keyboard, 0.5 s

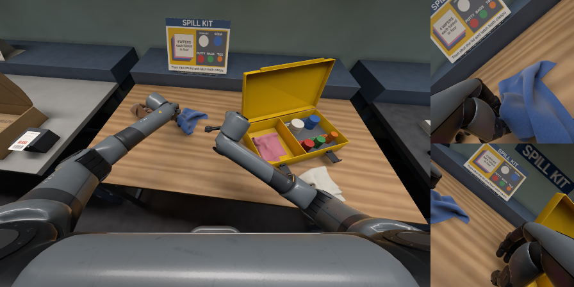R 62 498 429, 2 99 17, 12 -17 98, 23, tips 17 27 124, 25 66 124, 6 67 124, -13 40 66. L -225 604 600, -1 100 -1, -11 -1 -99, 0, tips 17 -36 124, 24 -52 125, 6 -49 125, -14 -42 56. Base. Head 0 55. Camera 660, 0 82 57, 100 0 0

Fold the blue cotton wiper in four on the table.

R> r1 s3 e1 j1 z12 thumb 0 -7 0 index 1 8 0 middle 0 8 0 L> r10 s1 i1 e1
